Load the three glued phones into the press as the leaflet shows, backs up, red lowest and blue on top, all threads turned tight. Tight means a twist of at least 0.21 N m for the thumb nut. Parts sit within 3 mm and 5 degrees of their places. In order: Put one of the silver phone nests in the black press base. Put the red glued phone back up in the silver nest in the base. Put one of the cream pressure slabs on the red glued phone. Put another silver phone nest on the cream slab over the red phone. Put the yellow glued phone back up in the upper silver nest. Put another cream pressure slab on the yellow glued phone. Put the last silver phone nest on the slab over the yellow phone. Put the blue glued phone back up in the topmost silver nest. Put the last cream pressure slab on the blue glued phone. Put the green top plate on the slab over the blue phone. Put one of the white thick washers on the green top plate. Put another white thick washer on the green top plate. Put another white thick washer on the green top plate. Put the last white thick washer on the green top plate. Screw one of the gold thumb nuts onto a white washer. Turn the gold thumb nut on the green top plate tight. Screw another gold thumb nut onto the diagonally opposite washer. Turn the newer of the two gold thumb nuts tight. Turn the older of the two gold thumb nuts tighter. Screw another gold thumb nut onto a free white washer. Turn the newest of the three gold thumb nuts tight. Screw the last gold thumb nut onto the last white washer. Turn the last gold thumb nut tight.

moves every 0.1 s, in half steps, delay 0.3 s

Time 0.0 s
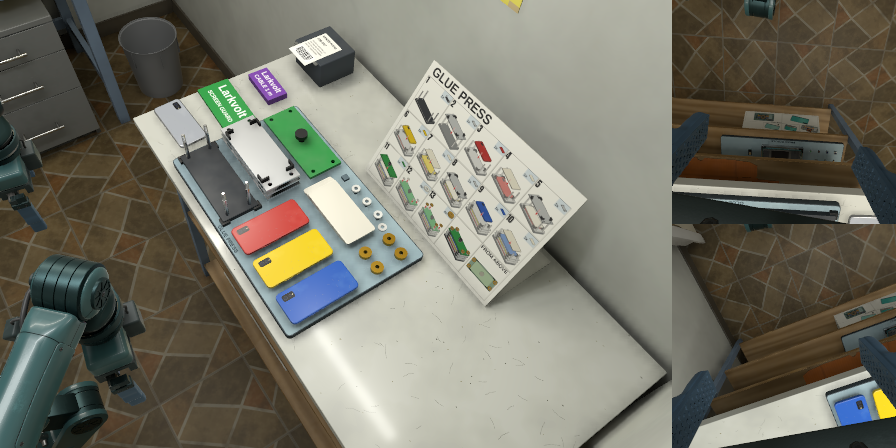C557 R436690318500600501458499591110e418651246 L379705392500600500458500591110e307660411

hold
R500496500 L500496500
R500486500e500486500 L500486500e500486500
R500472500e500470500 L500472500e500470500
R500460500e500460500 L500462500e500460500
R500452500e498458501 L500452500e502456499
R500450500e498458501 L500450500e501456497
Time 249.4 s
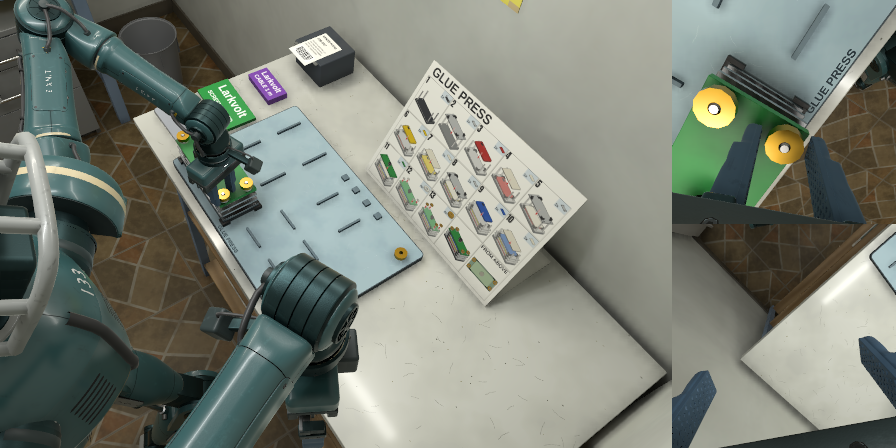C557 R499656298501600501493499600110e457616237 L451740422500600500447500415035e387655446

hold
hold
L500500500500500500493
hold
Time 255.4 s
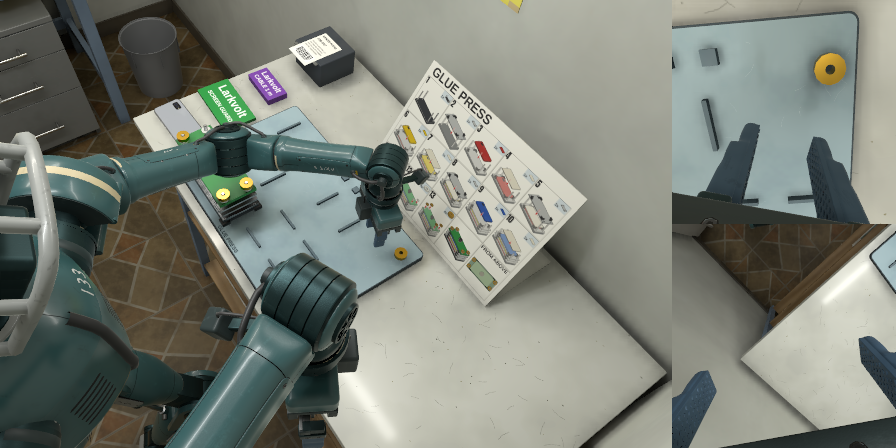C557 R499656298501600501493499600110e457616237 L535745402499600500537501407038e463703418

L523504499501486497500
L510502500
hold
hold
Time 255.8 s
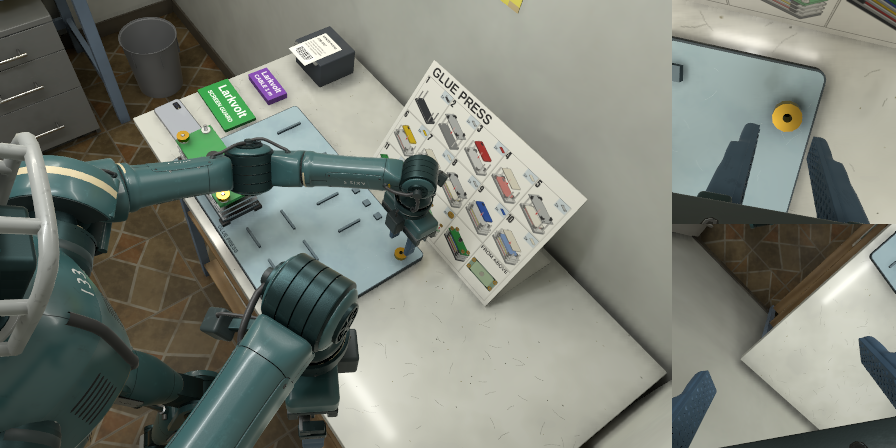C557 R499656298501600501493499600110e457616237 L544747400500600500554500416038e470700409

hold
hold
L498510501
L498520501
L498528501
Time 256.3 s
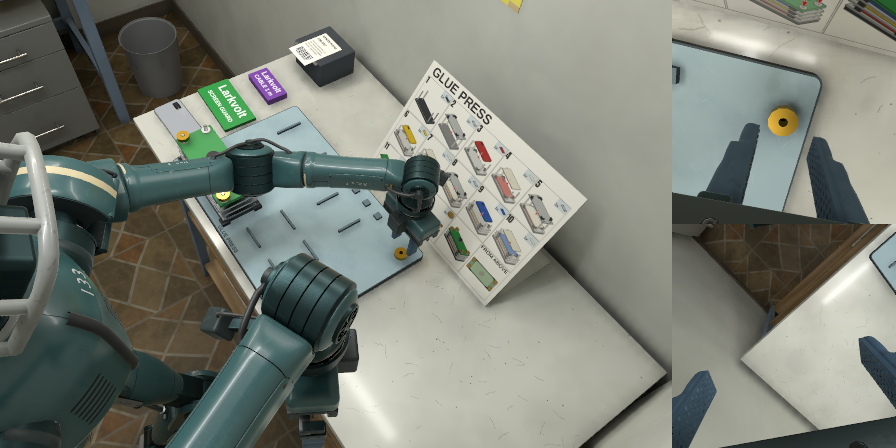C557 R499656298501600501493499600110e457616237 L545747400501600501556500417038e470699409

L500532500
L502528499
L500522500
L500518500
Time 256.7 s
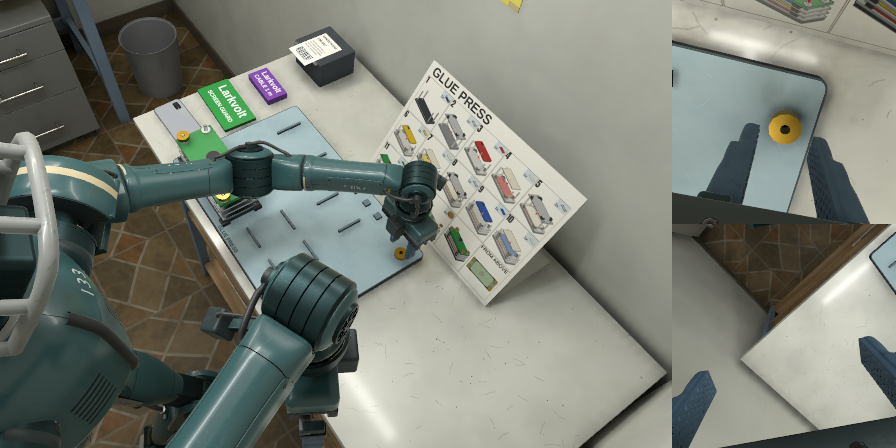C557 R499656298501600501493499600110e457616237 L544752400501600501555500417038e470701408

L500514500500500500493
hold
L500502500500500500493
hold
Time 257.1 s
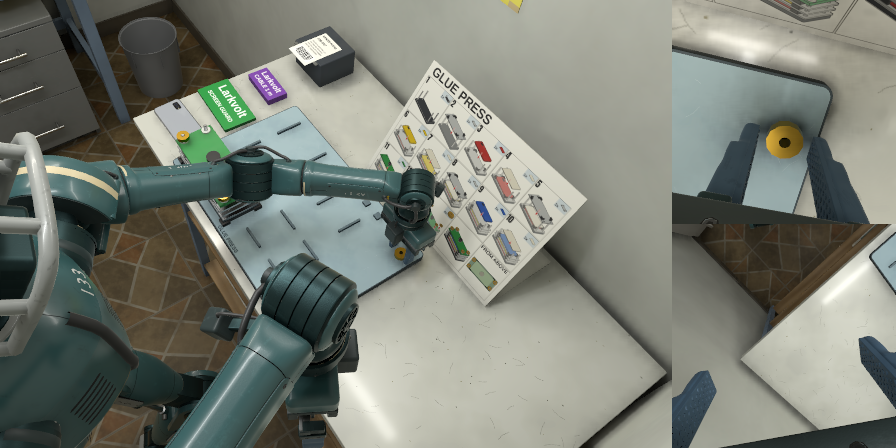C557 R499656298501600501493499600110e457616237 L545757400501600501555500417036e469703407

L500500500500500500493
hold
L500498500500500500493
L501488502500500500504
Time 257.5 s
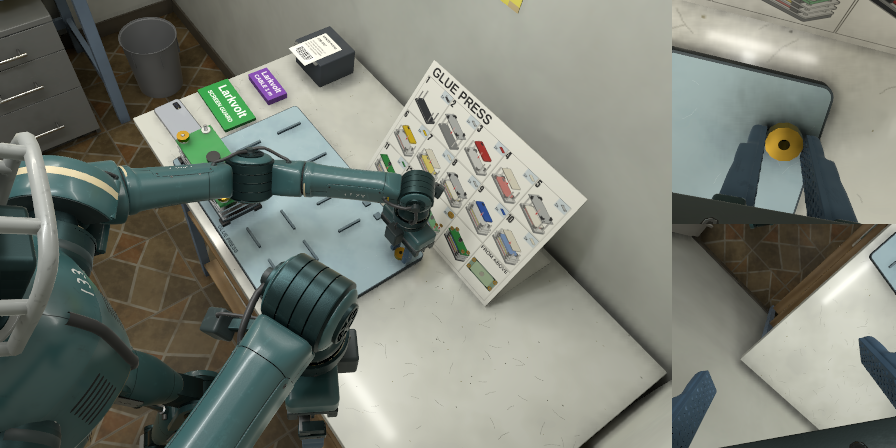C557 R499656298501600501493499600110e457616237 L545757400501600501555500417027e469703407

L498476504500498500500
L483472511500490500500
L467474520500478500500
L448478533500462500500
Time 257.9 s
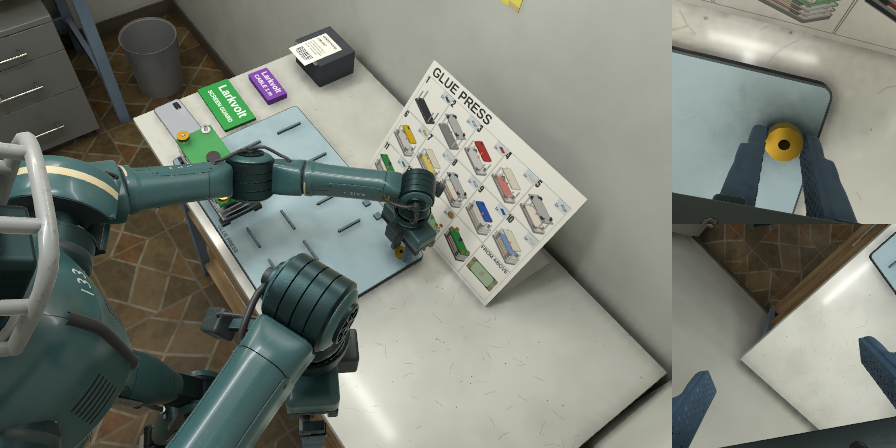C557 R499656298501600501493499600110e457616237 L545754400501600501556500417027e469702408

L431480544500452500500e443526562
L423482550498446501500
L421482551498444501500
L421482551499444503500
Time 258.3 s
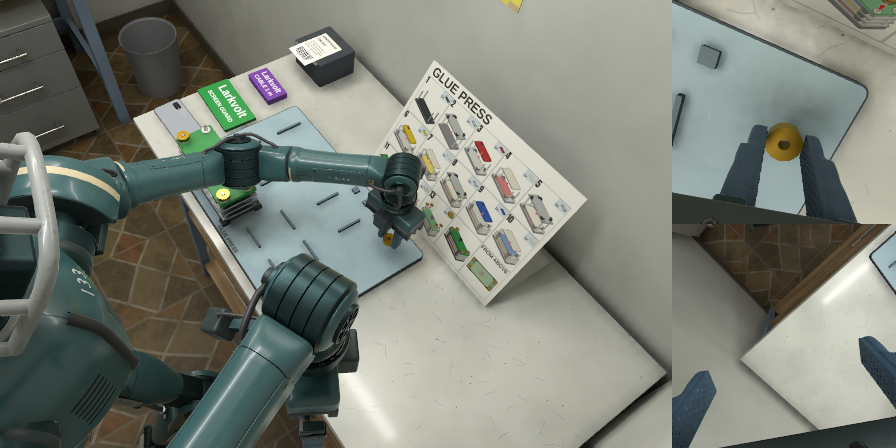C557 R499656298500600501493499600110e457616237 L536750406501600501572500430027e464704416

L421480551501444502500e428490561
L421480551500442500500e425480560
L421482551498442501500e422480553
L421482551498444501500
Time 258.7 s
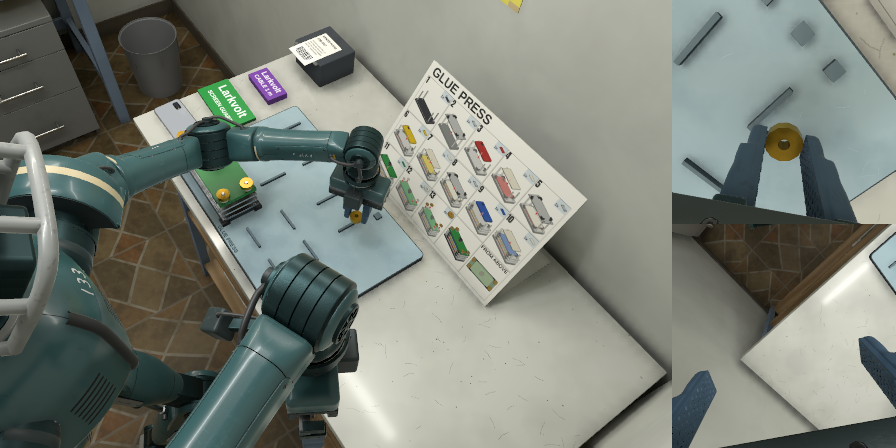C557 R499656298500600501493499600110e457616237 L519746416501600501594499466027e448708430

L421482551498444501500
L421482551498444501500
L421482551498444501500
L423482550498444501500
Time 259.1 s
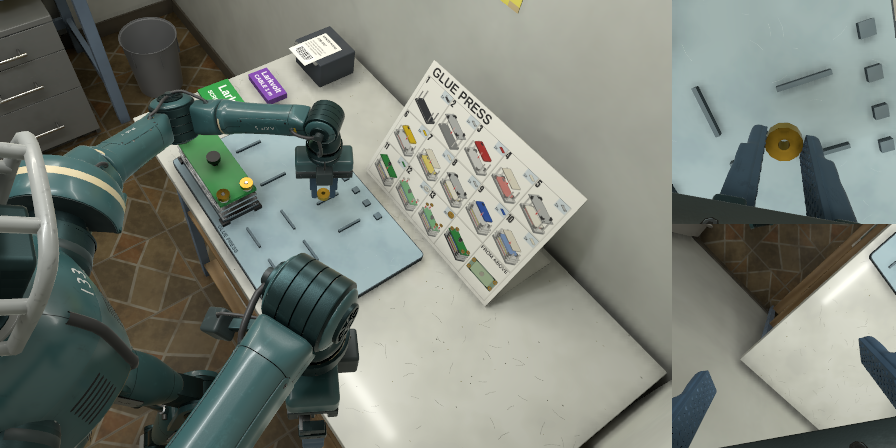C557 R499656298500600501493499600110e457616237 L501742428501600501600499508027e431703442

L423482550499444503500
L423480550501444502500
L422480548500444500500
L422478548500444500500
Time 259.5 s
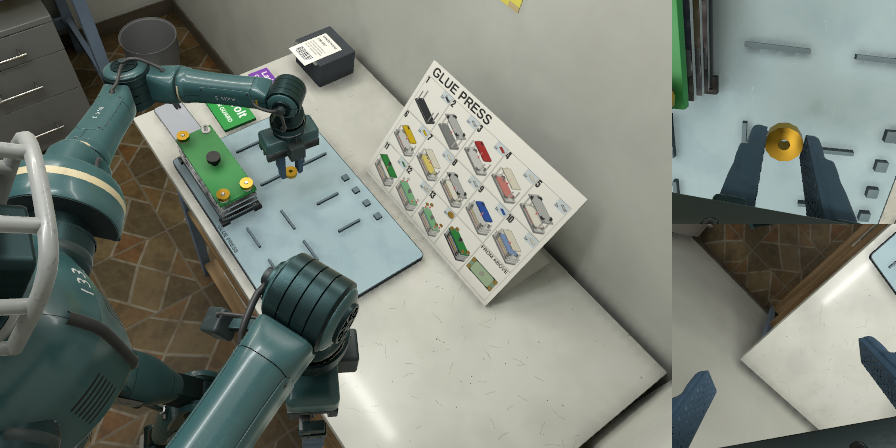C557 R499656298500600501493499600110e457616237 L483738439501600500587500549027e411690450

L420478554500444500500
L422480553500444500500
L423480550498444501500
L421480551498444501500
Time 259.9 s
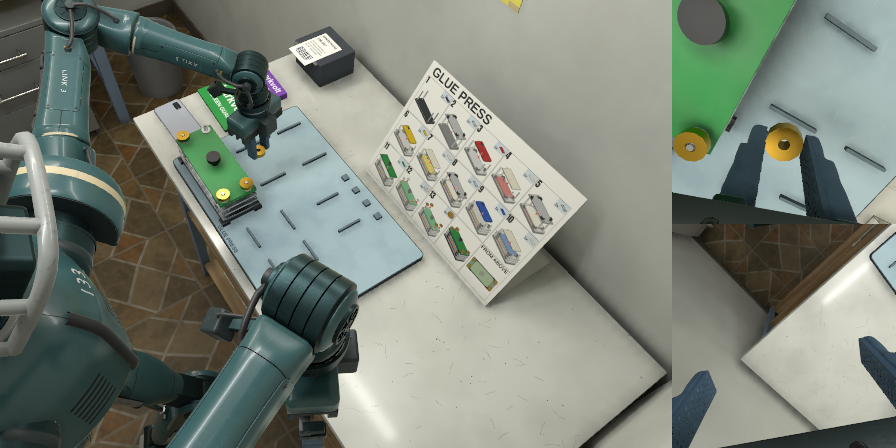C557 R499656298501600501493499600110e457616237 L466734449500600500558500582027e397656448

L423482550501446502500
L432484546501452502500e465474473
L444486538500460500500e472484480
L459490525500472500500e481488486
